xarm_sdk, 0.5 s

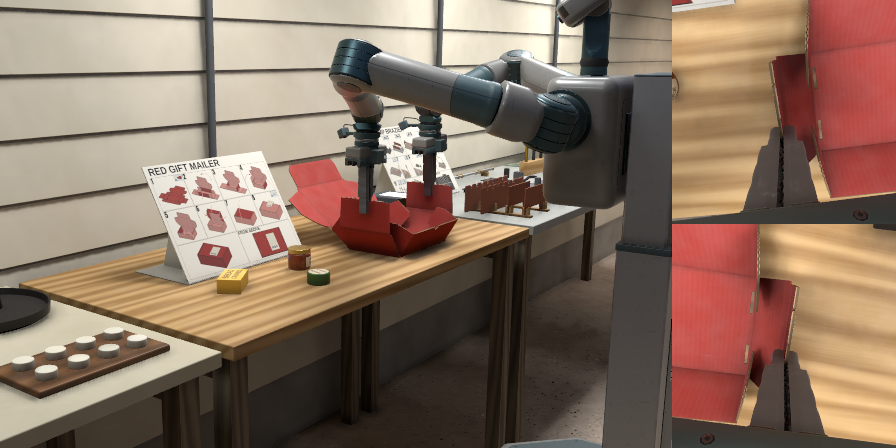R 570 -174 131, 0 -4 -100, -2 -100 4, 2. L 577 169 131, 0 2 -100, -2 -100 -2, 2. Base. Camera -546 1949 534, 55 -81 -21, -83 -57 0
right.set_servo_cartesian([570.2, -174.5, 130.6, 177.9, -0.2, -1.2])
right.set_gripper_position(13)
left.set_servo_cartesian([577.5, 169.5, 131.3, -178.7, 0.0, -1.2])
left.set_gripper_position(13)
base.move(0.0, 0.0, 0.0)

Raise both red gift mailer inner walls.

right.set_servo_cartesian([571.3, -140.2, 138.8, 174.4, -0.2, -1.3])
right.set_gripper_position(2)
left.set_servo_cartesian([577.2, 135.7, 139.2, -175.6, -0.1, -1.2])
left.set_gripper_position(3)
base.move(-0.1, 0.0, 0.0)
